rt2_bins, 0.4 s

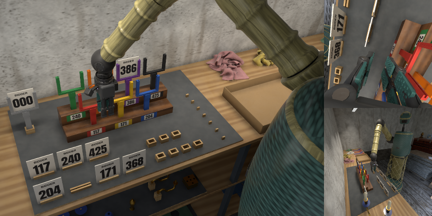R 806 -148 214, 0 -1 -100, 85 -52 1, 29. Base. Camera 152 632 1121, 35 -67 -66, -85 -52 8

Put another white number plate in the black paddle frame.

0 115 181 84 128 128 128 189 128 128 128
